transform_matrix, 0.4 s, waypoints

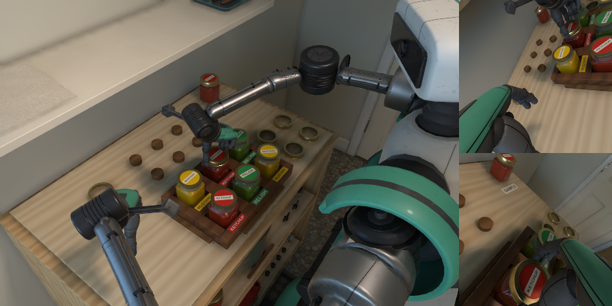R 510 1 124, 0 0 -100, 9 -100 0, 68, tips 16 5 124, 24 88 125, 6 88 125, -10 43 56, -22 42 51. L 464 339 189, 0 0 -100, -71 71 0, 90, tips 15 6 124, 24 -99 126, 6 -99 126, -10 -40 66, -22 -39 59. Base. Camera 76 574 812, 41 -60 -69, -81 -59 4
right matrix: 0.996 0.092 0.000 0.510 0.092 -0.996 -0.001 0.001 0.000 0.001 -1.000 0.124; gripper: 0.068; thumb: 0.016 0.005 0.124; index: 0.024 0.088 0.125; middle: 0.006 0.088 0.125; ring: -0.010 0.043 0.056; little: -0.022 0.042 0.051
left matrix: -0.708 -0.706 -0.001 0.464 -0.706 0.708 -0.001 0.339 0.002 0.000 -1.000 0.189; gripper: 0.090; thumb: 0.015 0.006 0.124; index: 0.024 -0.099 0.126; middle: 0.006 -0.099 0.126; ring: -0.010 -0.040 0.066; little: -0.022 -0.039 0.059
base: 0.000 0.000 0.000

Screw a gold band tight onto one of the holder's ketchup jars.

right matrix: 0.818 0.575 -0.002 0.509 0.575 -0.818 0.002 0.001 0.000 -0.003 -1.000 0.124; gripper: 0.076; thumb: 0.016 0.000 0.124; index: 0.024 0.094 0.125; middle: 0.006 0.094 0.125; ring: -0.010 0.043 0.057; little: -0.021 0.042 0.051
left matrix: -0.708 -0.706 -0.002 0.463 -0.706 0.708 -0.001 0.339 0.002 0.001 -1.000 0.189; gripper: 0.089; thumb: 0.015 0.005 0.124; ring: -0.010 -0.040 0.065; little: -0.021 -0.039 0.059
